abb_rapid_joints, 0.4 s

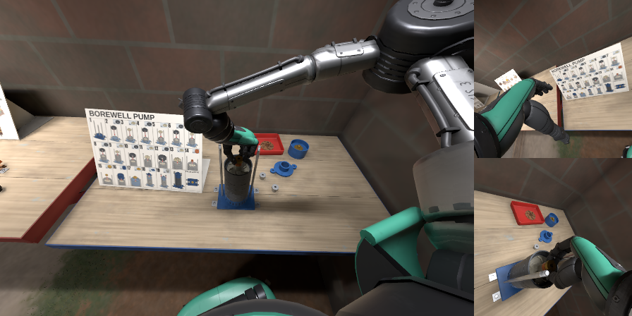R joints 120 31 -117 114 86 -104 146, 430 -157 966, -7 -5 -100, 34 -94 2, 17, tips 15 31 123, 24 62 125, 5 62 125, -10 43 56, -22 42 51. L joints 91 62 -39 120 79 -109 47, 425 248 1210, 0 0 -100, -100 0 0, 96, tips 15 12 123, 21 -106 124, 4 -106 125, -13 -107 122, -28 -104 102. Torso joints 255. Base. Head -20 40. Camera 128 -28 1309, 64 -26 -72, -34 -94 4
T_ROB_R: MoveAbsJ [120.4,30.8,-117.1,113.9,86.2,-103.7,145.6], vmax, fine, tool0;
T_ROB_R: g_MoveTo 16.6;
T_ROB_R: Set_thumb [15.0,30.6,123.4];
T_ROB_R: Set_index [24.1,62.4,124.7];
T_ROB_R: Set_middle [5.3,61.9,124.5];
T_ROB_R: Set_ring [-9.8,43.0,55.7];
T_ROB_R: Set_little [-22.0,41.5,50.8];
T_ROB_L: MoveAbsJ [91.3,62.2,-39.2,119.8,79.1,-109.2,47.2], vmax, fine, tool0;
T_ROB_L: g_MoveTo 96.0;
T_ROB_L: Set_thumb [15.1,12.0,123.1];
T_ROB_L: Set_index [21.1,-105.7,124.2];
T_ROB_L: Set_middle [4.0,-106.2,125.3];
T_ROB_L: Set_ring [-12.5,-106.9,121.5];
T_ROB_L: Set_little [-28.1,-104.4,102.2];
Set_torso [254.9];
Set_base [0.0,0.0,0.0];
Set_head [-20.0,40.1];

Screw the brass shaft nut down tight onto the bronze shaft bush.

T_ROB_R: MoveAbsJ [123.6,21.4,-125.9,95.1,114.9,-104.4,171.3], vmax, fine, tool0;
T_ROB_R: g_MoveTo 1.8;
T_ROB_R: Set_thumb [18.9,55.9,113.8];
T_ROB_R: Set_index [21.8,51.4,121.4];
T_ROB_R: Set_middle [5.2,49.8,119.1];
T_ROB_R: Set_ring [-9.9,43.2,55.3];
T_ROB_R: Set_little [-21.7,41.5,50.9];
T_ROB_L: MoveAbsJ [91.4,62.2,-39.1,119.8,79.3,-109.3,47.3], vmax, fine, tool0;
